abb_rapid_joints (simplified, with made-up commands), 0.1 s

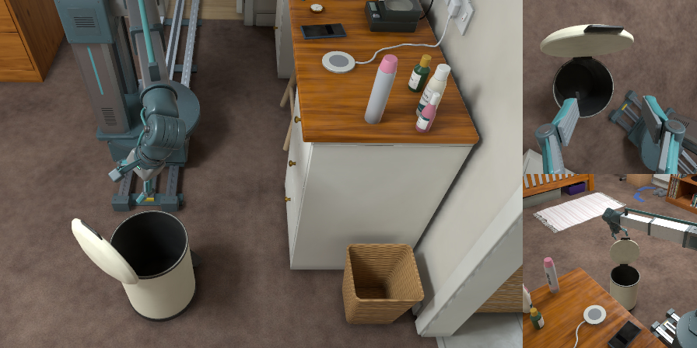R joints 78 84 179 171 -28 -93 -127, 108 -778 710, -49 4 -87, -66 64 40, 73. Torso joints 499. Camera 367 -1487 1624, 6 63 -78, 100 -5 4
MoveAbsJ [77.9,84.3,178.6,171.3,-27.9,-93.3,-127.1], v10, fine, tool0;
g_MoveTo 73.1;
Set_torso [499.3];

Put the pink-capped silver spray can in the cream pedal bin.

MoveAbsJ [74.1,86.8,174.9,167.8,-24.8,-96.7,-124.7], v400, fine, tool0;
g_MoveTo 96.0;
